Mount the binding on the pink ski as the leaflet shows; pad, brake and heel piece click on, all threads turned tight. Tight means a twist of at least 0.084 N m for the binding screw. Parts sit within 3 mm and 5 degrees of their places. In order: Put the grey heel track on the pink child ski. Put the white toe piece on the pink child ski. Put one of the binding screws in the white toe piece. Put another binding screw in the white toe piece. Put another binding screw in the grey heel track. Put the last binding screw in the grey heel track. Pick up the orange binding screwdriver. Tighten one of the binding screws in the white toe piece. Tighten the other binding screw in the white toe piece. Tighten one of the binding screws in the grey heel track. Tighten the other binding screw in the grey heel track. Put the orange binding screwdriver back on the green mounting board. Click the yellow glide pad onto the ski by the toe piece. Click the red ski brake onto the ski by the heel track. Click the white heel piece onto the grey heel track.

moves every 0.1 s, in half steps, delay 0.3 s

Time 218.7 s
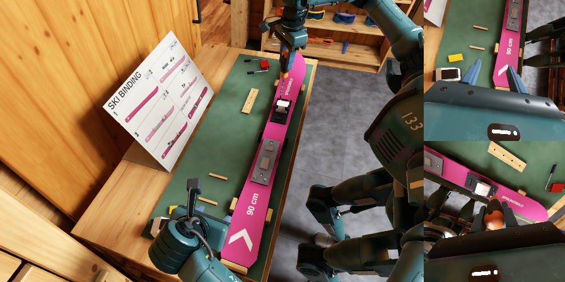C551 R554634436500600499480500598033e619596472 L494647313526579556591499459056e539619240

R500504500500608500500
R500504500500606500500e502488496
R500504500500608500500
R501504498500610500500
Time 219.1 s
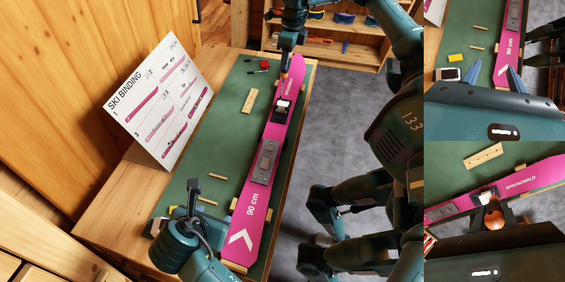C551 R555634436499600500558500582033e620594472 L494647313526579556591499459056e539619240

R501504498500608500500e504488497
R501504498500606500500
R500502500500598500500
R500496500500546500500
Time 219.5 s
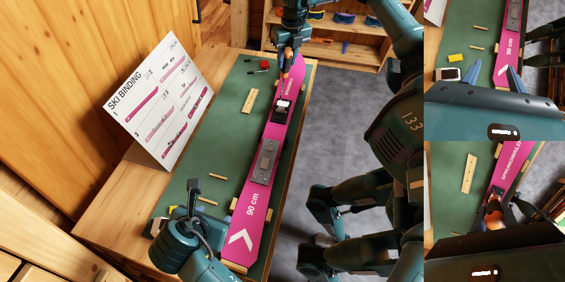C551 R555635436500600500599500515033e620592471 L494647313526579556591499459056e539619240

R500488500500488500500
R500488500500436500500
R500494500500404500500e499506502
R499500502500394500500
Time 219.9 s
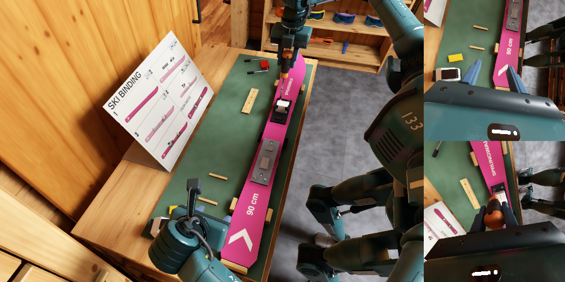C551 R555634436500600500590500455033e620590471 L493647313526579556591499459056e539619240

R499500502500390500500
R500500500500388500500e499508502
R500498500500390500500
R498500499500390500500
